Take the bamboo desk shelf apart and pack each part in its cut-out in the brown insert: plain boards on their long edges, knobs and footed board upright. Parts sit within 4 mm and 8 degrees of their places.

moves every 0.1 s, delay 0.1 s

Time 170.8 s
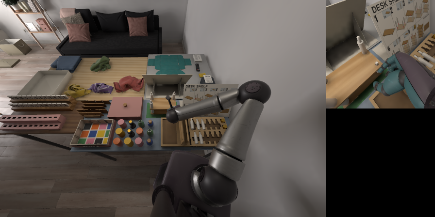C558 R514677359456578545584518551015t515526624i515568626m507543574r490540566l479539559e586581316

R464502500525495509500
R463503500525495509500
R462504501525495509500
R460505503524495508500
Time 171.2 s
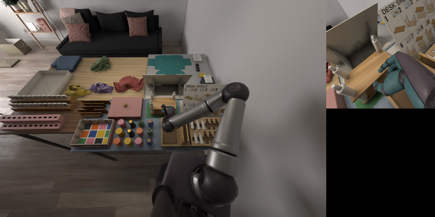C558 R502677360447559560580511559015t515526624i515568626m507543574r490540566l479539559e577591324

R459506506523495508500
R460507509520496507500
R465508513515497505500
R473508513510498503500
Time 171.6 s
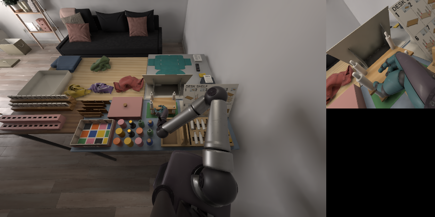C558 R489678363439539569576503565015t515526624i515568626m507543574r490540566l479539559e564603330

R485505509
R493502504503500501500
hold
hold
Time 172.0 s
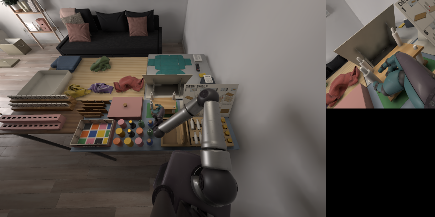C558 R484680366438533571575500566015t515526624i515568626m507543574r490540566l479539559e558608332

hold
R496502505t500497500i500503500
R491505510t500494500i500506500
R488506513t500495500
R488506513
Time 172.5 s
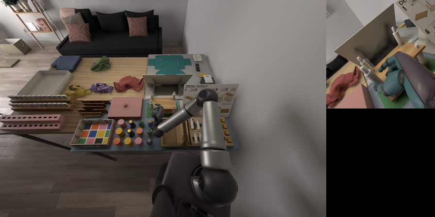C558 R482680368438533571575500566018t515523624i515570626m507543574r490540566l479539559e556609332

R492503509
hold
hold
hold
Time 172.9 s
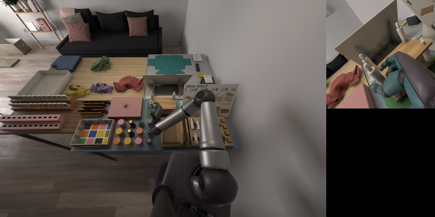C558 R479682371438533571575500566023t515521624i515574626m507543574r490540566l479539559e554611332

hold
Rt501505500i500494500
hold
Rt500505500i500494499
Rt500504500i500494499
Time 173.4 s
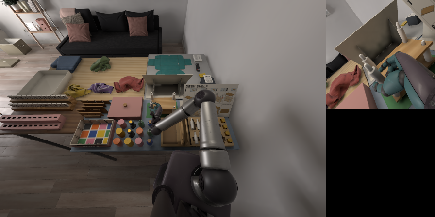C558 R479682372438533571575500566016t515525624i515569626m507543574r490540566l479539559e554611332

Rt500503500i500495500
Rt500503500
Rt500504500i500496500
Rt500502499i500497499
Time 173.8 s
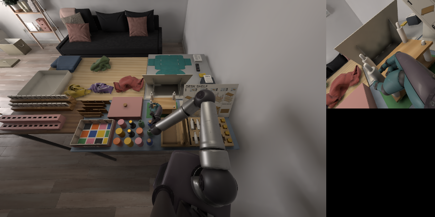C558 R479682372438533571575500566011t515527624i515564626m507543574r490540566l479539559e554611332

Rt500507498i501492497m500500499r500500498l500500499
Rt501512497i502487496m500500497r500500497l501500497
R500497499t501514496i502487496
R500493498m500500497r500500497
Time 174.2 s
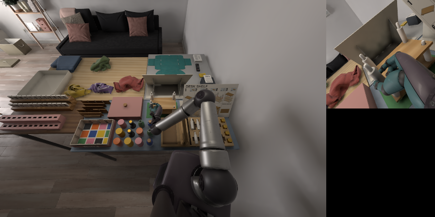C558 R479682372438533571575500566010t515528624i515562625m507544572r490540564l479539557e554611332

R501485498t501514496i502487496m500500497r500500497l501500498
R501477498m500500497l500500498e508487498
R506466499498500500500m500500497r500500497l500500498
R514454500495501499500m500500497l500500498
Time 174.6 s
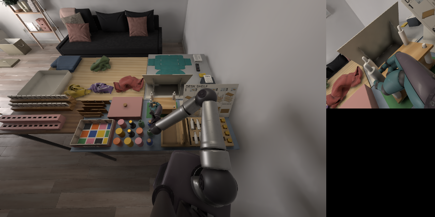C558 R479678371438533571575500566009t515529624i515563625m507544568r490540561l479539555e555608332

R527450501491503497500m500500497r500501497l500501498
R542456501485505495500
R553469501481507494500m500500497l500501498
R560483501478507493500m500501498r499501498e552455470
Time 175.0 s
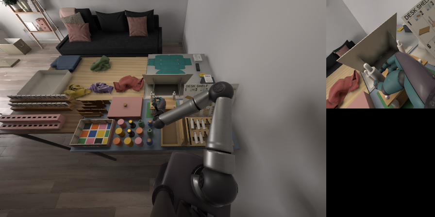C558 R489662373442540571578503562009t515529624i515563625m507544565r490541558l479540553e567592328

R562496500477507493500e549465470
R563505500476508493500e545471470
R564511499476508493500m500501499r500502499l500501499e539476471
R564513497476508492500e534479471
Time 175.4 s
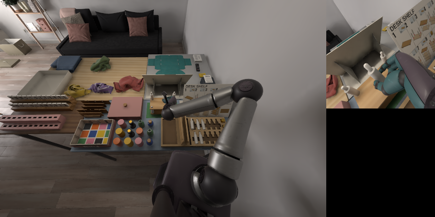C558 R508663373452564560584513553010t515529624i515563625m507545563r490541556l478541551e581581319

R565515495476508492500e529482473
R565516492476508493500e527485474
R565518488476508493500e525489476
R565519484476508493500e522492478
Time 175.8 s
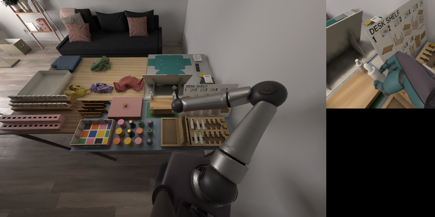C558 R529669371463581545589518542010t515529624i515563625m507545562r490543556l478542551e591575310

R565521481476508492500e520496481
R564522478476507492500e519500484
R564523475477507493500
R563523472477507493500
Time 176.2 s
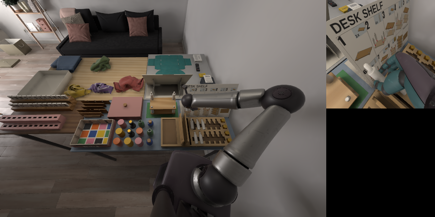C558 R550677365474593524594519529010t515529624i515563625m507545562r490543556l478542551e598574304

R563524470478508493500
R561525468478508493500
R560528468478508493500e514513495
R559530468478507493500e514518498
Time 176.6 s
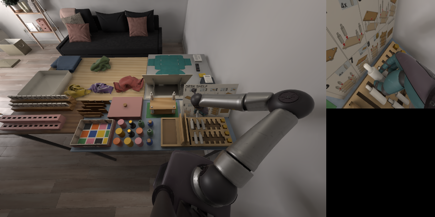C558 R571685355482598503597517516010t515529624i515563625m507545562r490543556l478542551e604575300

R556532469479506493500e513522501
R552535471481506494500
R542535476485505495500
R529533483490504496500
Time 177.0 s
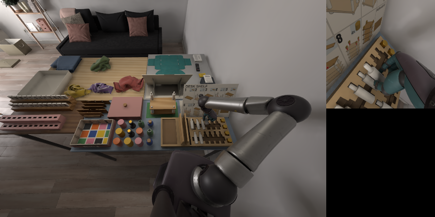C558 R588696345488598481599513506010t515529624i515563625m507545562r490543556l478542551e608581299

R517526490494502497500
hold
hold
Rt502513497
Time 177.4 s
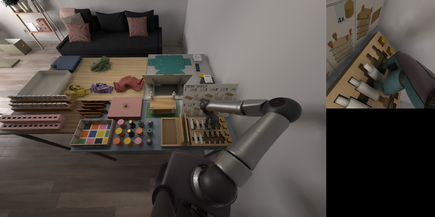C558 R594703342491596475599510503010t515529624i515563625m507545562r490543556l478542551e609587301

R500500499
hold
hold
R500501499
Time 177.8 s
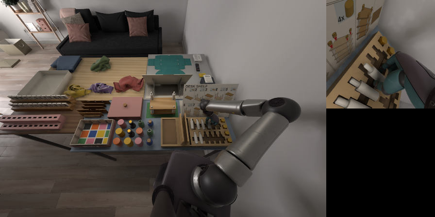C558 R594704342491596475599510503010t515529624i515563625m507545562r490543556l478542551e609588302

R500503498
R500504498
R500505498
R500505498
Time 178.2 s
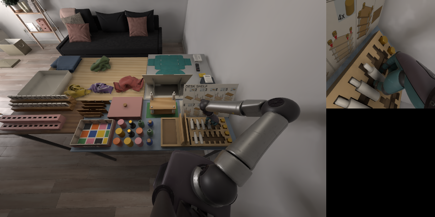C558 R594705341491596475599510503010t516529624i515563625m507545562r490543556l478542551e609588302

R500505497
R500505497
R500506498498501501500
R500506500496500501500
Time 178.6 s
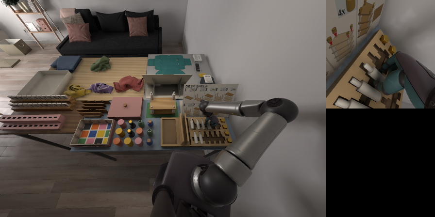C558 R594707341491596475599510502010t516529624i515563625m507545562r490543556l478542551e609589302

R500507501494500500500
R500507501494500500500
R500505500
R500503500
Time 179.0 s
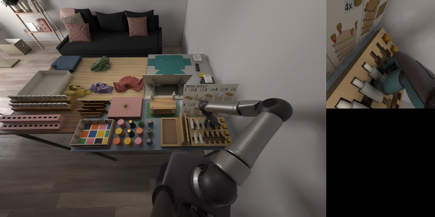C558 R595709341490595469599511502010t516529624i515563625m507545562r490543556l478542551e608592304

R500501499499500500500
hold
hold
Rt501512497i501489497
Rt501505499i501495499
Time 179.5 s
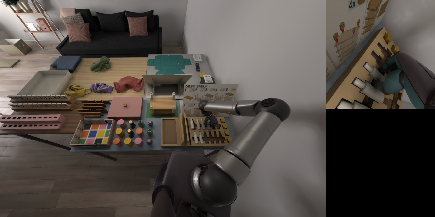C558 R595710341490594468599511501010t516529624i515563625m507545562r490543556l478542551e608593305

Rt500499500i500501500
Rt500497500i500502500
Rt500497500i500502500
hold
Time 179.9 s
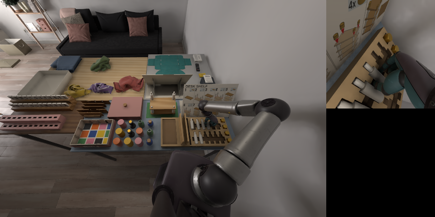C558 R595709341490594468599511501013t515527624i515565625m507545562r490543556l478542551e608593305

hold
R499491501
R499480503501500500500
R490467510504500500500i500501500m500499504r500498504l500499503
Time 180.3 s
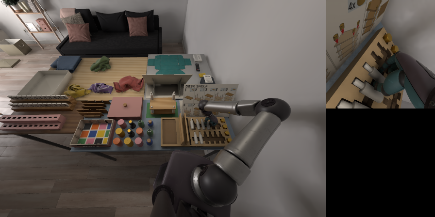C558 R594708341490594468599511501015t515526624i515566625m507545562r490543556l478542551e608593305

R478459516507499501500i500502500m500498507r500499504
R464457522512498502500m499499508r500498507l501498506e490473497
R453459527515497502500m499498505l501499503e487476500
R446463528519497502500m500499504r500500504l500500502
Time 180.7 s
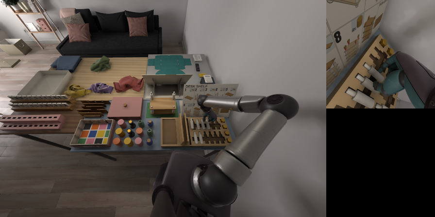C558 R587696347490596476599512503015t515526624i515568625m506544570r490541561l478540555e606585304

R443467529521497503500m500500502r500500502l500500502
R445472527523497503500m500500502r500500502
R450477524524497504500m500501502
R455482521525496504500r500500502l500500502
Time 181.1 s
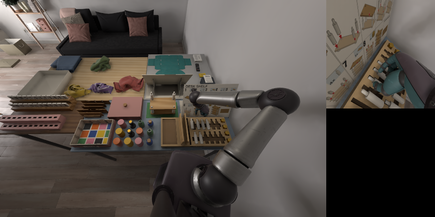C558 R570686357488599498599513510015t515526624i515568625m506543573r490541565l478540558e601578305

R459485518526496504500r500499501e490493504
R463487516526496504500
R466489515526496504500l501499501
R468491514526496504500
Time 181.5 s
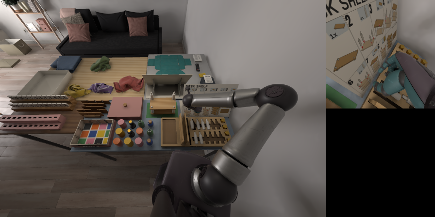C558 R557682365483595525598513517015t515526624i515568625m507543574r490540566l478540559e597575306

R470493512526497504500
R471495512526497504500
R473495511526496503500
R473496511527496503500e490522519
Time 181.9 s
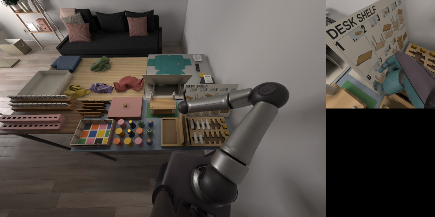C558 R547679370478584550596511524015t515526624i515568625m507543574r490540566l479539560e593576309

R473496512527496504500e490527520
R473498513526496504500
R472498515526496504500
R472500518526496504500
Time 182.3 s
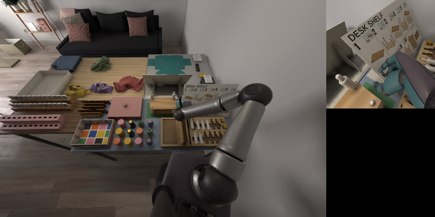C558 R538678375473566570595506531015t515526624i515568625m507543574r490540566l479539560e590584316

R471502522525497504500
R475505524520497503500
R479507525514498502500
R486506518508499501500
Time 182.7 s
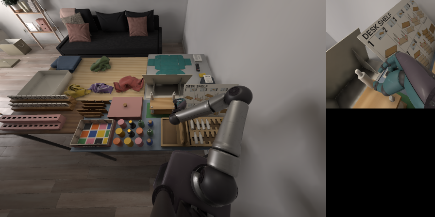C558 R529678383468545583594501535015t515526624i515568625m507543574r490540566l479539560e583594323

R493504510
R498501503502500500500
hold
hold
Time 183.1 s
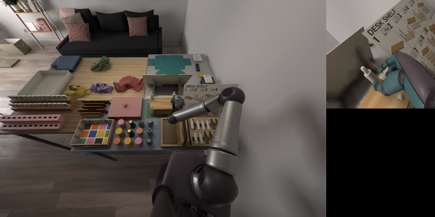C558 R526679387467541585593500536015t515526624i515568625m507543574r490540566l479539560e579599325

hold
R498502506t500495500i500505500
R496505512
R494507516
R494507515
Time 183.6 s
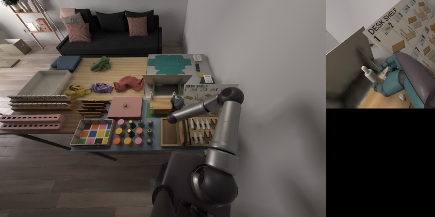C558 R526680389467541585593500536020t515522624i515571625m507544574r490540566l479539560e578600326

R496505510
hold
hold
hold
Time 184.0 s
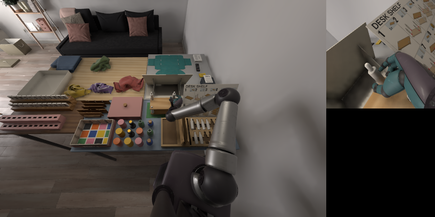C558 R524682393467541585593500536022t515521624i515573625m507544574r490540566l479539560e576602327

hold
Rt500505500i500495500
hold
Rt500505500i500495500
Rt500504500i500495500
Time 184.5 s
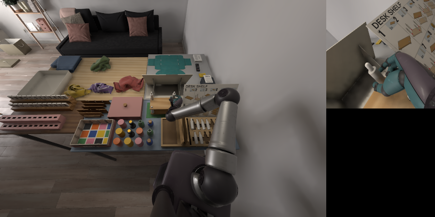C558 R524682393467541585593500536016t515525624i516569626m507544574r490540566l479539560e576602327

Rt500504500i500495500
Ri500495500
Rt499504500i500494500
Rt500503499i500496499
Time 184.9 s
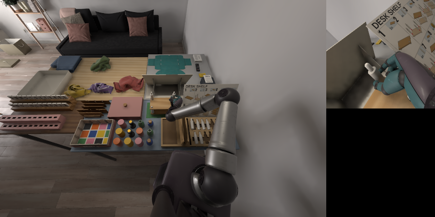C558 R524682393467541585593500536011t516528624i515565626m507544574r490540566l479539560e576602327

Rt500508498i501491497m500500498r500501498l500501498
Rt501513496i502486495m500500497r500500497l501500497
R501497499t501514496l501500497
R501492499t501515496i502486496m500500497r500500497l501500497
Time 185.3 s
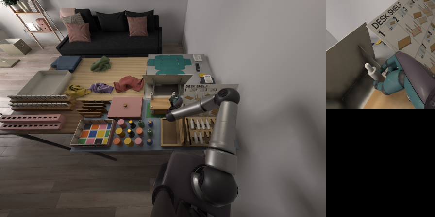C558 R524682393467541585593500536010t515529624i515563625m507544572r490540564l479539558e576602327

R501485498m500500497r500500497
R501477498m500500497r500500497l500500498
R504466495498500500500m500500497r500500497l500500498
R509455489495500499500e518460482
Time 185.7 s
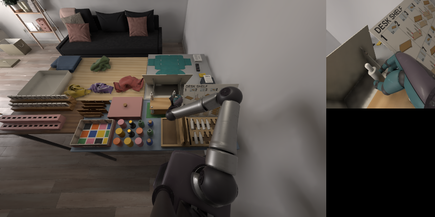C558 R524677393467541585593500536009t515529624i515563626m507544568r490540561l479539555e577599326

R518452479490501499500m500500497r500501497l500501498
R529460466484502498500
R537474457479503497500m500500497l500501498
R541490451476503497500
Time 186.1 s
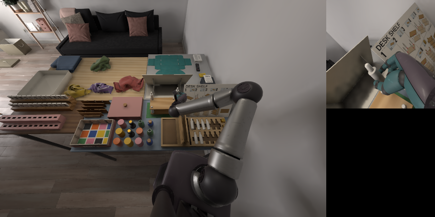C558 R531664386469551580594503534009t515529624i515563626m507544565r491540558l479540553e584585319

R543503450475503496500m500501498r499501499l500501499
R544513450474503496500e526472464
R545518452474503497500
R546520455474504497500t502514496r500502499l500501499
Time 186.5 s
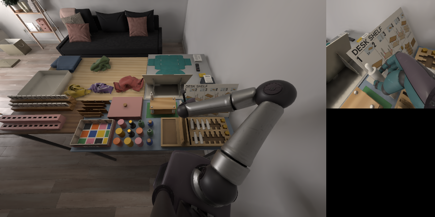C558 R544666370474572564595507530010t515529624i515563626m507545563r490541557l478541551e592571307

R546521459474504497500
R547521463474504496500e516488474
R547522467474503496500e515493478
R548522471474503497500e515497481
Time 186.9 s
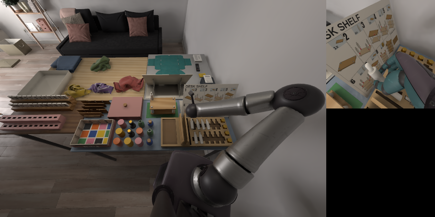C558 R559674357480589542597511523010t515529624i515563626m507545563r490543556l478542551e599566297

R549522476474503497500e513501487
R549522480474504497500e512506493
R549523484474504497500e512512499
R550524487474503497500e511517504
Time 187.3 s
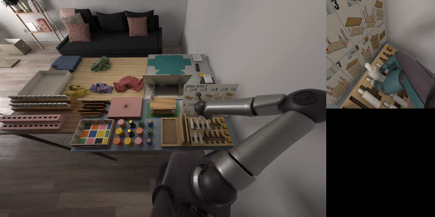C558 R575681349484598516598513516010t515529624i515563626m507545563r490543556l478542551e603566292

R551525489474503496500e511522508
R551527491474503496500
R549530492475503496500
R547535492476503497500
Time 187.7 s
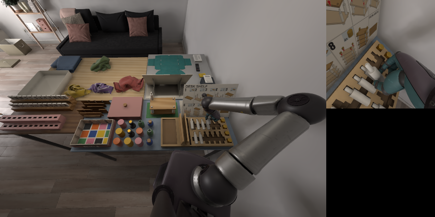C558 R591690345488599488599513508010t515529624i515563626m507545563r490543556l478542551e607572294

R539537493480503497500
R527535495486502498500
R515527496
R507516498497500499500
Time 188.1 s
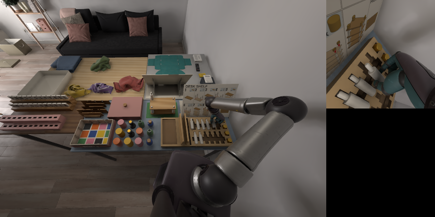C558 R603701342490594468599511503010t515529624i515563626m507545563r490543556l478542551e608583300

hold
R501502499
hold
hold
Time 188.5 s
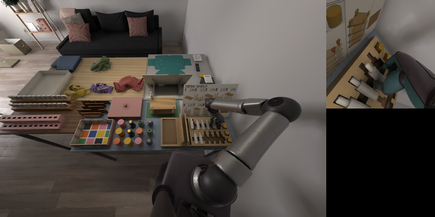C558 R604704342491594466599511503010t515529624i515563626m507545563r490543556l478542551e609587302

hold
R500500499
R500502498
R500503498499500500500
R500505498
R500505498
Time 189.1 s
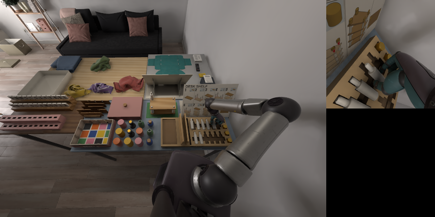C558 R604705342491594466599511503010t515529624i515563626m507545563r490543556l478542551e609587302

R500505497
R500505498499500500500
R500505499498500499500
R500506500496500499500
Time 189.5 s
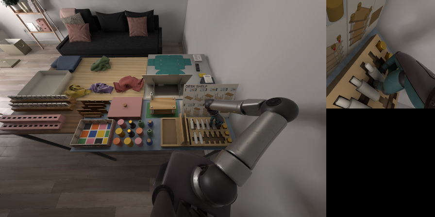C558 R604706341491593465599511503010t516529624i515563626m507545563r490543556l478542551e609589303

R500507500495500500500
R499508500494500500500
R500506500
hold
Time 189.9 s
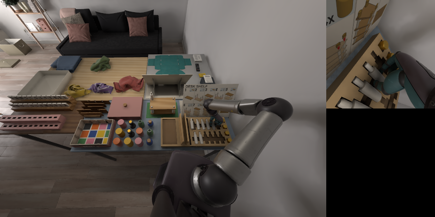C558 R604709341491592461599510502010t516529624i515563626m507545563r490543556l478542551e608592305

R500501499499500500500
hold
hold
Rt500513497i502487496
Rt500506499i501494499
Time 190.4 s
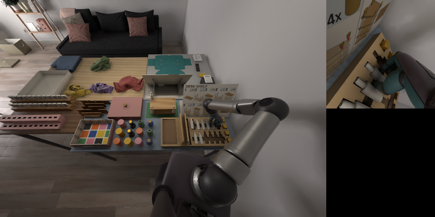C558 R604710341491591459599510502010t516529624i515563626m507545563r490543556l478542551e607593306

Rt500499500i500501500
Rt500497500i500503500
Rt500496500i499504500
Ri500503500
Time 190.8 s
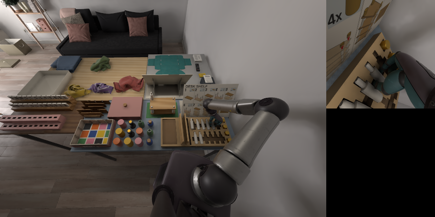C558 R604709341491591458599510502013t515527624i515565626m507545563r490543556l478542551e607593306

hold
hold
hold
R499492501
R498482504501499500500
